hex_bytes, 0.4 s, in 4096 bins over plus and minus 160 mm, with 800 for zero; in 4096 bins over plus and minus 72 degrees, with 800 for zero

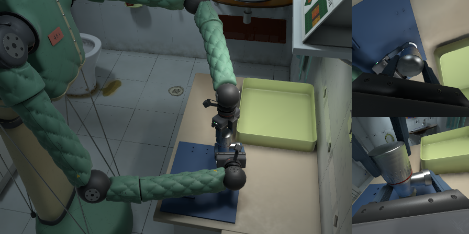R 175 1203 1096, 1 24 97, 100 1 -1, 89. L 156 1138 1095, 0 100 0, 72 0 69, 58. Camera 2050, -2 69 73, 100 3 0

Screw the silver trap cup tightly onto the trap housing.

80080080280080080048880A7FB80280080080047A
